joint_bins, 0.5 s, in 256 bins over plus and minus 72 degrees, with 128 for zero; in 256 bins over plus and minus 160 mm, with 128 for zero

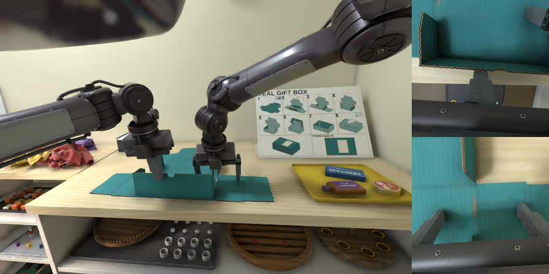R joints 56 31 -90 87 -53 -44 130, 498 -107 19, 35 -3 -94, 1 -100 4, 110. L joints -7 2 -23 110 -30 -92 52, 390 45 78, 17 -7 -98, -2 -100 7, 0. Torso joints 886. Base. Camera -59 -157 304, 95 14 -26, 13 -99 -5

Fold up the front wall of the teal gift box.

129 136 111 142 165 112 115 255 129 127 129 127 128 127 127 1 128 128 128 128
